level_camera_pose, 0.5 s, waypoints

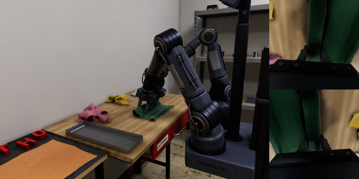R 100 394 1224, -27 95 16, -81 -31 50, 37. L 33 395 1114, -26 95 17, 81 31 -50, 38. Base. Camera 1219, -1 24 97, 100 3 0
R525599556473595516419469550037 L508599528474595517581531450038 B500500500

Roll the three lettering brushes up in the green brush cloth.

R525597556447578533434438541034 L508597528447578533566562458035
